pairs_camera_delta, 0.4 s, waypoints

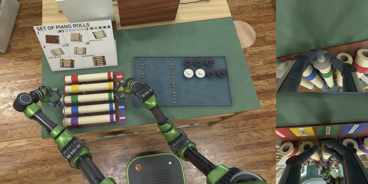R -123 0 1200, -66 28 69, 12 95 -28, 17, tips 0 -18 145, 12 17 147, -12 17 147. L -464 43 1194, 35 27 90, 21 -96 21, 8, tips 0 14 145, 12 -3 144, -12 -18 147. Base. Camera 1194, 0 -30 -95

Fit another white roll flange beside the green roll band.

R: position x=+0 y=+0 z=+0 grip=-1 thumb thumb_x=+0 thumb_y=+0 thumb_z=+1 index index_x=+0 index_y=+0 index_z=+0 middle middle_x=+0 middle_y=+0 middle_z=+0 | L: position x=+2 y=+1 z=+2 rotation rx=+0.4 ry=+2.8 rz=-0.9 grip=-8 thumb thumb_x=+0 thumb_y=-4 thumb_z=-2 index index_x=+0 index_y=+0 index_z=+0 middle middle_x=+0 middle_y=+8 middle_z=-2 | base forward=+0 left=+0 turn_left=+0.0
